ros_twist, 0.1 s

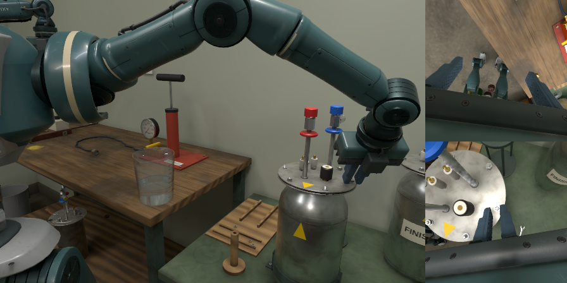R -40 -768 984, 51 -12 -85, -21 -98 1, 14. L 484 26 1175, 0 0 -100, 0 -100 0, 110. Base. Camera -554 -408 1231, 95 -11 -29, -11 -99 0

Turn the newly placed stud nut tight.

right_twist: {linear: {x: 0.057, y: -0.034, z: -0.005}, angular: {x: 0.00, y: 0.00, z: 0.00}}
right_gripper: {position: 0.014}
left_twist: {linear: {x: 0.000, y: 0.000, z: 0.000}, angular: {x: 0.00, y: 0.00, z: 0.00}}
left_gripper: {position: 0.110}
cmd_vel: {linear: {x: 0.000, y: 0.000}, angular: {z: 0.00}}
